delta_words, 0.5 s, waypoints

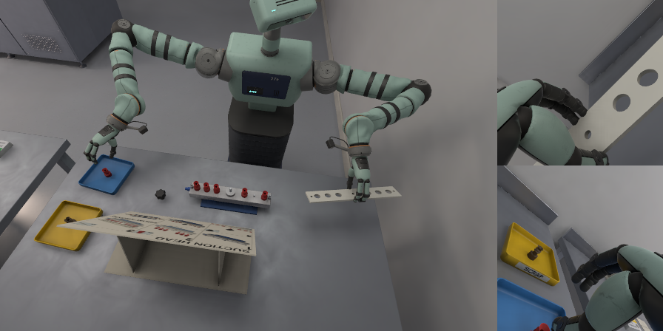R -455 645 474, -27 90 -34, -56 -43 -71, 42, tips 13 12 104, 20 66 105, 5 66 105. L 361 611 346, 3 93 -37, -8 37 93, 42, tips 13 -12 104, 20 -67 105, 5 -67 105. Base. Camera 1611, 5 81 58, 100 -6 0

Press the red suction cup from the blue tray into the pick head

R right 10 down 5 away 29 tipaway 1 open 1t500500500i500501500m500500500 L right 0 tipaway 0 close 15t502469491i500515498m500515496 B500500500
